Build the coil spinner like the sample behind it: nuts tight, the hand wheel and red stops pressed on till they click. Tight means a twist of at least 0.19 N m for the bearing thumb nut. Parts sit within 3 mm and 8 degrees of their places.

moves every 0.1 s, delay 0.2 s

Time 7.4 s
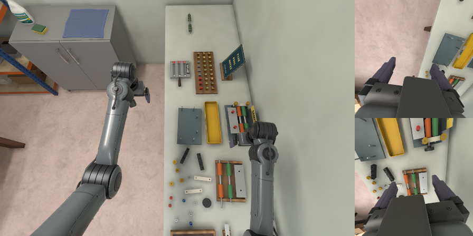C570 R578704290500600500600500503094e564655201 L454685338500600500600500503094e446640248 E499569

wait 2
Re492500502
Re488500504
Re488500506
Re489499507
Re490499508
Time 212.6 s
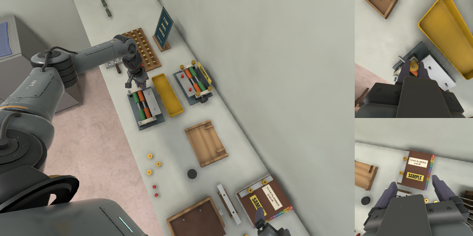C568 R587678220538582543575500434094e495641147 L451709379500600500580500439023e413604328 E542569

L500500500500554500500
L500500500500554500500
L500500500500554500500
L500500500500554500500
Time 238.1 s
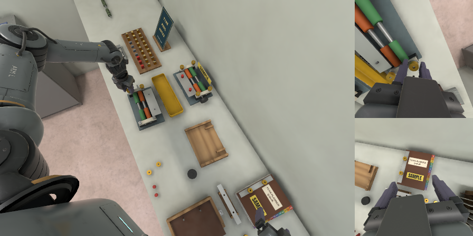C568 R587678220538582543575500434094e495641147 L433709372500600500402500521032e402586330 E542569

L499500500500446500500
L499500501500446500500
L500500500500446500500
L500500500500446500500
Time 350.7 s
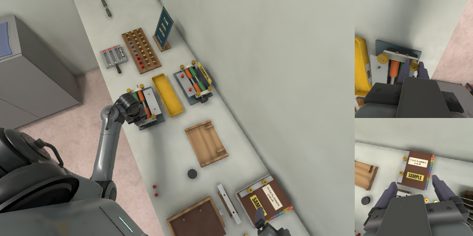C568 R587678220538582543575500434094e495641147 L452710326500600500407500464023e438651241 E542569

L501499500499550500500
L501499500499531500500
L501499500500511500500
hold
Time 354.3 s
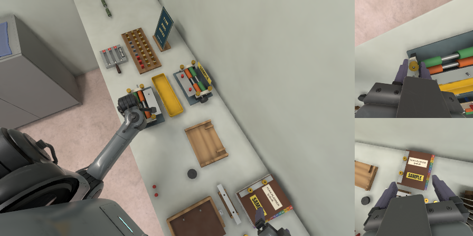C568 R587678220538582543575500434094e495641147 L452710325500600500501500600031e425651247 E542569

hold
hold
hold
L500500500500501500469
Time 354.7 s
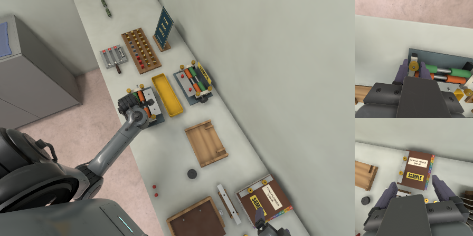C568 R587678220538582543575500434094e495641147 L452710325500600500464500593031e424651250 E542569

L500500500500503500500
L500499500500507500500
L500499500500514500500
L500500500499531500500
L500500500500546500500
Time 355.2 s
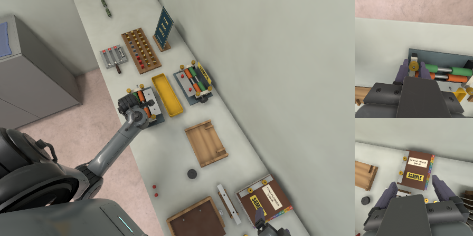C568 R587678220538582543575500434094e495641147 L452709326500600500469500595023e424651250 E542569

L500500500500552500500
L500500500500554500500
L500500501500554500500
L500500501500554500500
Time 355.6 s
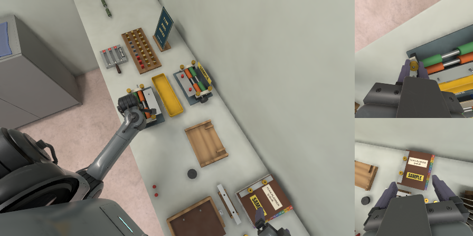C568 R587678220538582543575500434094e495641147 L452709325500600500530500595022e425651246 E542569

L500500501500554500500
L500500501500554500500
L500500501500554500500
L500500501500553500500
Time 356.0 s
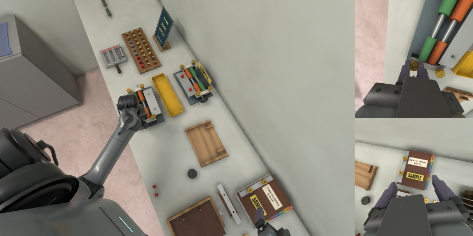C568 R587678220538582543575500434094e495641147 L452710325500600500591500542022e427650241 E542569

L501500501500553500500
L501500501500554500500
L501500501500554500500
L501500501500554500500
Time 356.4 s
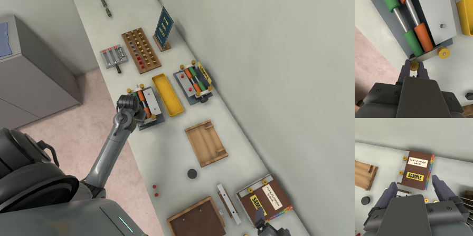C568 R587678220538582543575500434094e495641147 L452710325500600500592500462022e429650238 E542569

L501500501500554500500
L502500501500554500500
L502500501500554500500
L502499501500554500500
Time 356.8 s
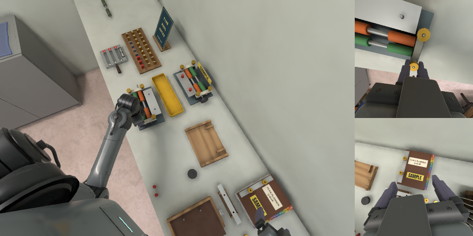C568 R587678220538582543575500434094e495641147 L452710325500600500535500406022e432650237 E542569

L502499501500554500500
L502499500500554500500
L502499500500554500500
L502499500500554500500
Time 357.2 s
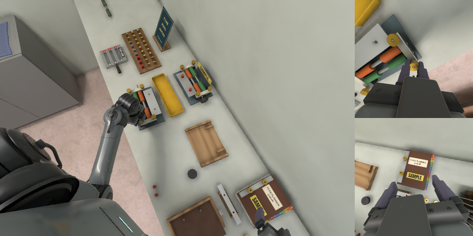C568 R586678220538582543575500434094e495641147 L452710326500600500454500411022e436650239 E542569

L501499500500554500500
L501499500500554500500
L501499500500554500500
L501499500500550500500
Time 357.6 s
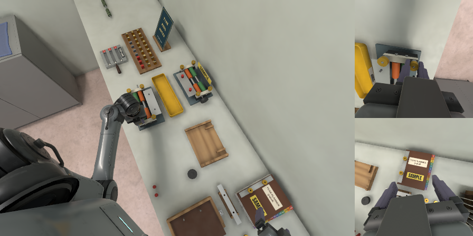C568 R587678220538582543575500434094e495641147 L452710326500600500404500474022e439651242 E542569

L501499500500531500500
hold
L500499500500501500500
hold
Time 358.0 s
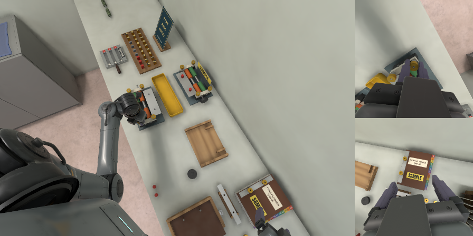C568 R587678220538582543575500434094e495641147 L452710326500600500408500540022e443651246 E542569

L500499500500499500510
hold
L500499500500497500500
L500499500500493500500
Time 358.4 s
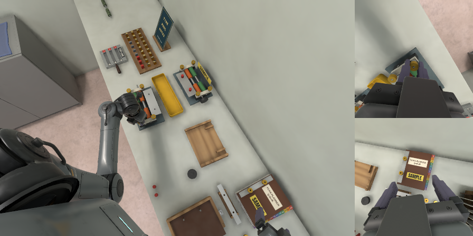C568 R587678220538582543575500434094e495641147 L452710326500600500409500541022e443651246 E542569

L500500499500486500500
L500501499500469500500
L500501500500453500500
L500500500500447500500
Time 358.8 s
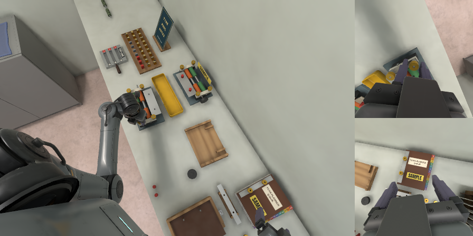C568 R587678220538582543575500434094e495641147 L452709326500600500403500524032e443651245 E542569

L500499500500446500500
L500500500500446500500
L500500500500445500500
L500500500500446500500
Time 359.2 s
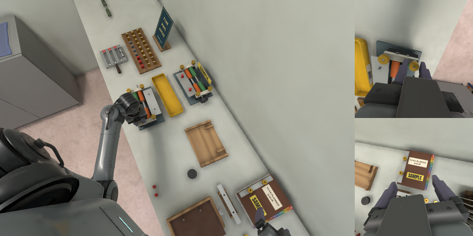C568 R587678220538582543575500434094e495641147 L452709326500600500416500446032e439651241 E542569

L500500500500446500500
L500500500500446500500
L500500500500446500500
L500500500500446500500
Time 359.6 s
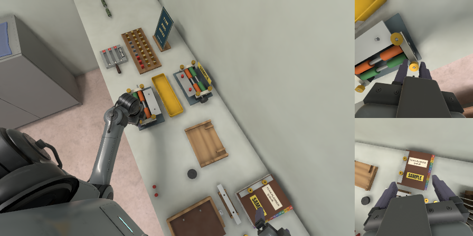C568 R587678220538582543575500434094e495641147 L452709326500600500483500401032e436650238 E542569

L500500500500446500500
L500500500500445500500
L500500500500445500500
L500500500500446500500
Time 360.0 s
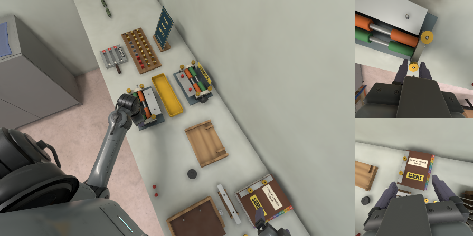C568 R587678220538582543575500434094e495641147 L452710326500600500562500422032e432650237 E542569

L500500500500446500500
L500500500499446500500
L500500500499446500500
L500500500500446500500
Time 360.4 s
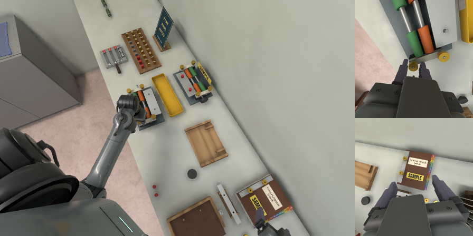C568 R587678220538582543575500434094e495641147 L452710325500600500600500493032e429650238 E542569

L500500500500446500500
L500500500500446500500
L500500500500450500500e492501514
L500500500499469500500
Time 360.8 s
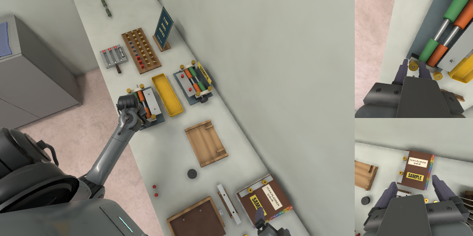C568 R587678220538582543575500434094e495641147 L452710326500600500572500569032e427650241 E542569

L500500501500489500500
hold
L500500499
L500500500499501500468
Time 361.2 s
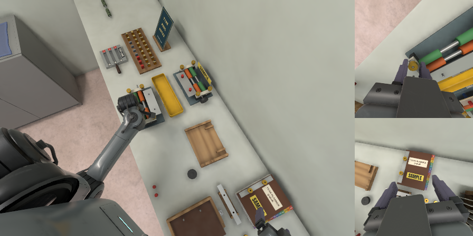C568 R587678220538582543575500434094e495641147 L452709326500600500540499592032e426651245 E542569

L500500500500502500500
L500500500500503500500
L500500499500507500500
L499499501500514500500
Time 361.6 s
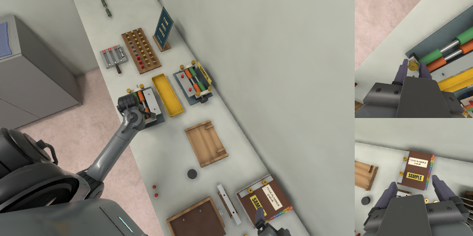C568 R587678220538582543575500434094e495641147 L452709326500600500542500591032e426651245 E542569

L500499501500530500500
L500499501500544500500
L500499501501551500500
L500499501501552500500
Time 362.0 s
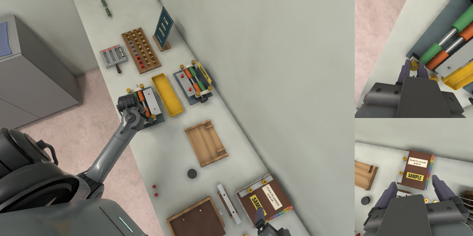C568 R587678220538582543575500434094e495641147 L452709325500600500570500571022e426651244 E542569

L500499502501552500500
L500499502500551500500
L501499502501551500500
L501499502501552500500
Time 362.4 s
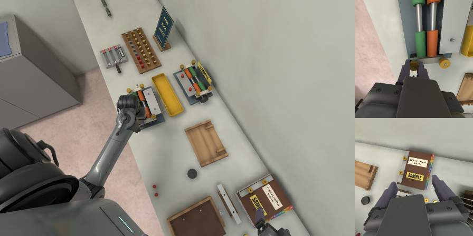C568 R587678220538582543575500434094e495641147 L452709325500600499600500500022e428650240 E542569

L501499502500552500500
L501499502500551499500
L502499502500551499500
L502499501500552499500
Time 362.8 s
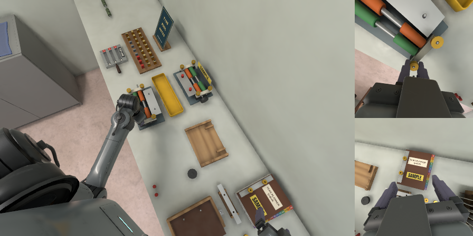C568 R587678220538582543575500434094e495641147 L452710325500600500570500429022e430650238 E542569

L502499501500552499500
L502499501500552499500
L502499501500552499500
L502499500500550499500
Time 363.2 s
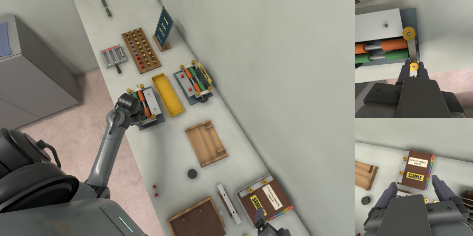C568 R586678220538582543575500434094e495641147 L452710325499600500498500400022e433650238 E542569

L502499500500544499500
L502499500500537499500
L502499500500528499500
L502499500500519499500
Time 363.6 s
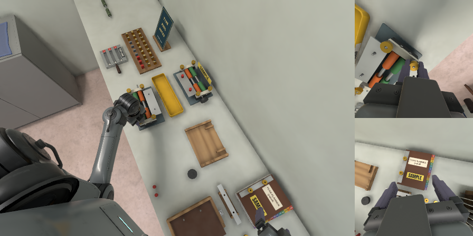C568 R587678220538582543575500434094e495641147 L452710326500600500433500426022e436650239 E542569

L502499500500510499500
hold
hold
L501499499500512500500
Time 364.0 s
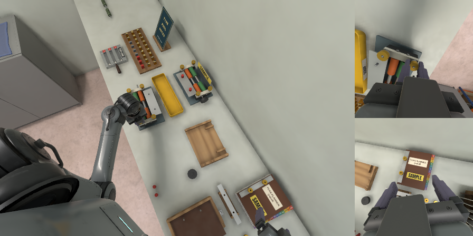C568 R587678220538582543575500434094e495641147 L452710326500600500417500445022e437651240 E542569

L501499499500523500500
L501499499500516499500
hold
L501499499500501500500
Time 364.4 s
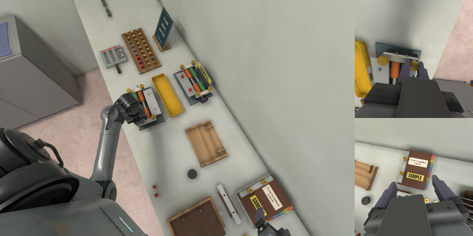C568 R587678220538582543575500434094e495641147 L452710326500600500407500463022e438651241 E542569

hold
hold
L501499499500512500500
L501499499500523500500
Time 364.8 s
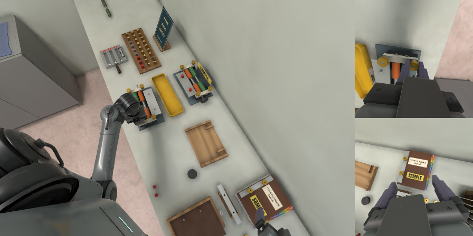C568 R587678220538582543575500434094e495641147 L452710326500600500406500465022e438651241 E542569

L501499499499517500500
L501499499499506500500
hold
hold
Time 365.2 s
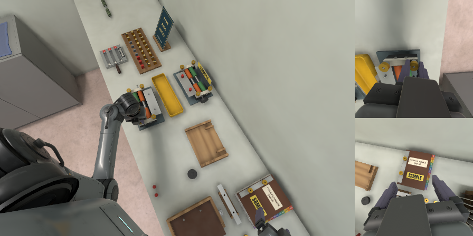C568 R587678220538582543575500434094e495641147 L452710326500600500401500485022e439651242 E542569

L501499499500513500500
L501499499500523500500
L501499499500517500500
L501499499500507500500
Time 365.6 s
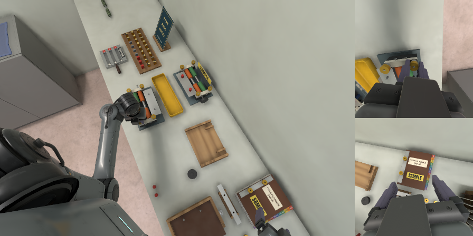C568 R587678220538582543575500434094e495641147 L452710326500600500400500498022e440651243 E542569

hold
hold
L501499500500502500510
L501499500499502500509
hold
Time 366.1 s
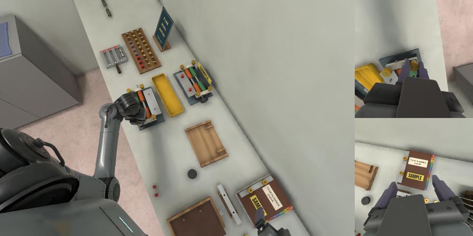C568 R587678220538582543575500434094e495641147 L452710326500600501400500508022e440651243 E542569

L501499500500501500500
hold
hold
hold
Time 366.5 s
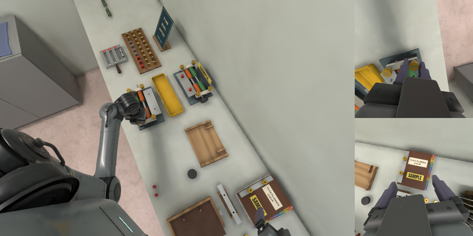C568 R587678220538582543575500434094e495641147 L452709326500600500400500509032e441651244 E542569

hold
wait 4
Le494499493
Le490499490
L499500499e491499491
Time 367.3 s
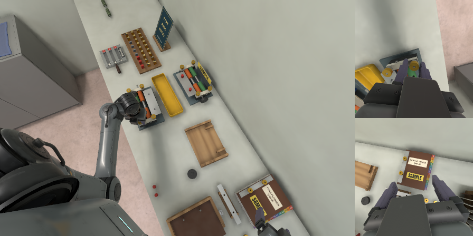C568 R587678220538582543575500434094e495641147 L452709326500600500400500509031e441651244 E542569

Le491499492
Le491499493
Le491499494
hold
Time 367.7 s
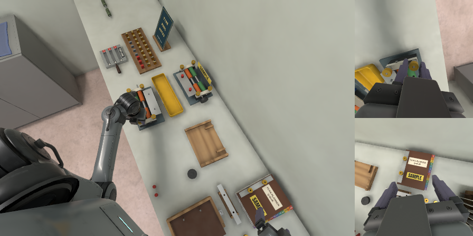C568 R587678220538582543575500434094e495641147 L452709326500600500400500509031e437650240 E542569

Le492499496
hold
L500494499
L501487499
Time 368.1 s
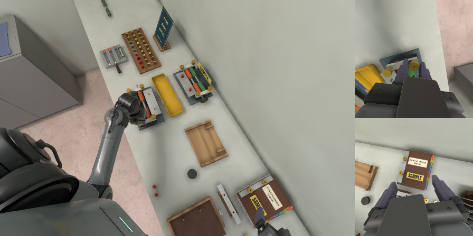C568 R587678220538582543575500434094e495641147 L452709326500600500400500509031e434650238 E542569

L503480490500499500500
L506476478500497500500e497495479
L509483463500491500500e481490469
L512492451500486500500e468486463
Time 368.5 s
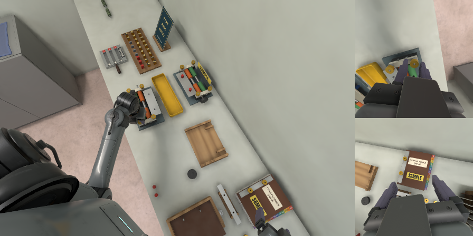C568 R587678220538582543575500434094e495641147 L453704324500600500400500509031e435650235 E542569

L514498445500482500500e460482464
L515500444499479500500e454479472
L515500444499478500500e446478485
L515500445500478500500
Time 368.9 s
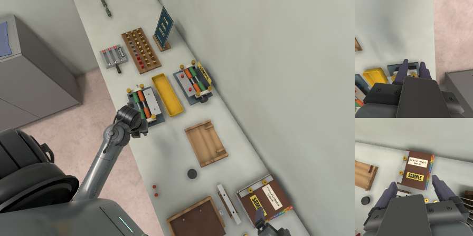C568 R587678220538582543575500434094e495641147 L458699304500600501401500489031e422644221 E542569

L516500444500478499500
L516501444500478499500
L516501444499478499500
L516502446499479499500
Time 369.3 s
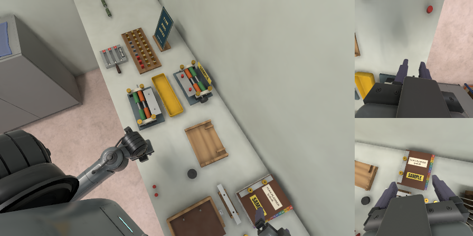C568 R587678220538582543575500434094e495641147 L465699279500600501410500457031e395634223 E542569

L514510451499483500500
L511521459500487500500
L507526472500491500500
L504526487
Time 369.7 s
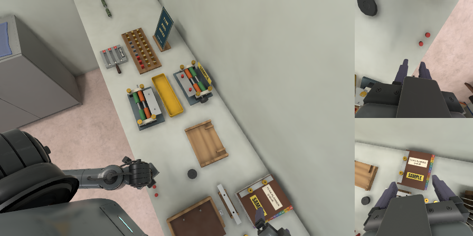C568 R587678220538582543575500434094e495641147 L471701255500600500427500432031e382633255 E542569

L502521495499499500500
L501515499
L501508500
L500503501
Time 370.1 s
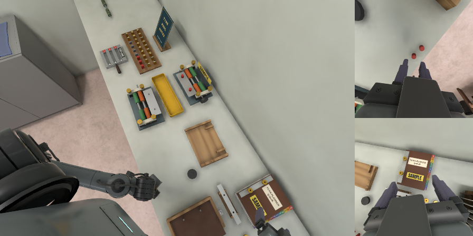C568 R587678220538582543575500434094e495641147 L473711247499600500433500426031e387636264 E542569

hold
L500500501
hold
hold
L500506500500500500497
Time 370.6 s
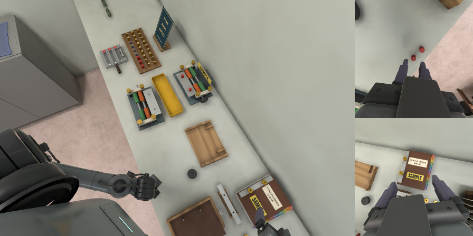C568 R587678220538582543575500434094e495641147 L473713247500600500433500426031e387636263 E542569

L500513500
L500520500
L500523500
L500518500
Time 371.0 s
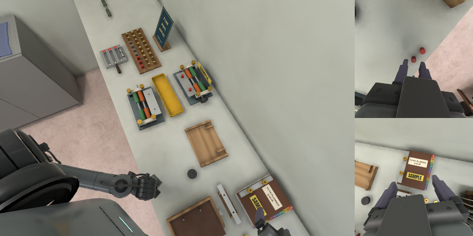C568 R587678220538582543575500434094e495641147 L473717247499600500433500426030e387637262 E542569

L500512500
L500506501
hold
L500500500
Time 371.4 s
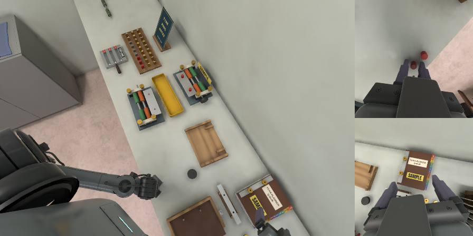C568 R587678220538582543575500434094e495641147 L473724247500600500433500426028e389638260 E542569

hold
L500500500500500500472
hold
hold
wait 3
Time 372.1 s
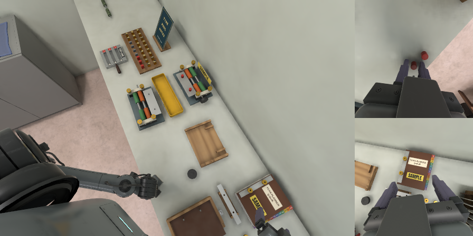C568 R587678220538582543575500434094e495641147 L473725247500600500433500426024e389638260 E542569

hold
hold
L500493500
L500484500
L500470501
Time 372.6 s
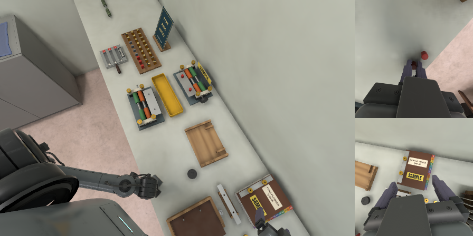C568 R587678220538582543575500434094e495641147 L473724247500600500433500426014e389638260 E542569

L500459504500499500500
L499456514500498500500
L498459525500496500500e487492479
L497472539500493500500
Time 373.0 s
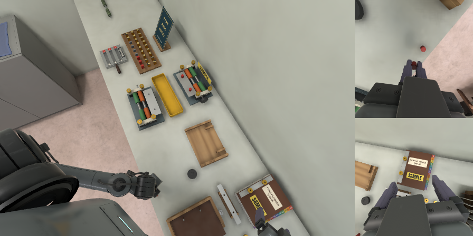C568 R587678220538582543575500434094e495641147 L473710249500600500433500425014e386636262 E542569

L496486551501491500500
L494495557501489500500
L493499560501487500500
L492501559501486501500
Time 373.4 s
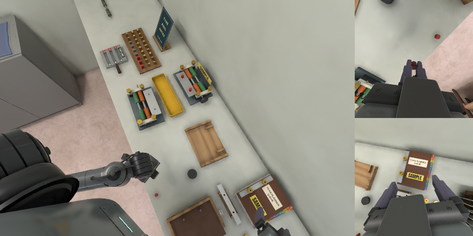C568 R587678220538582543575500434094e495641147 L472699267500600500442500419014e385634243 E542569

L493501559501486501500
L493501559501487501500
L494501558500487500500
L494500559500486500500
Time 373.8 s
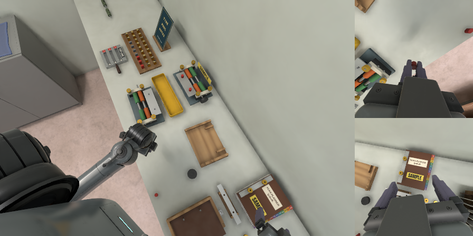C568 R587678220538582543575500434094e495641147 L468699293500600500460500408014e403641227 E542569

L495500559501486500500
L494500559501487501500
L494500558500487501500
L494500557500487500500
